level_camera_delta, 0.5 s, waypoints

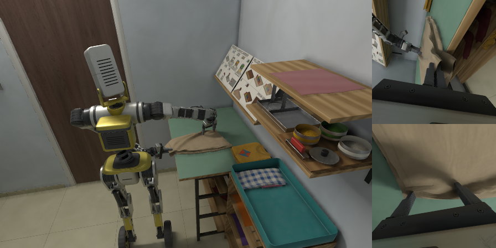R 141 1024 1504, -10 98 17, -87 0 -49, 98. L -167 1028 1278, 89 24 39, -20 97 -14, 3. Base. Camera 1826, -3 53 85, 100 5 0

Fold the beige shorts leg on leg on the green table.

R493501521503507501500 L500500499499500500502 B500500500
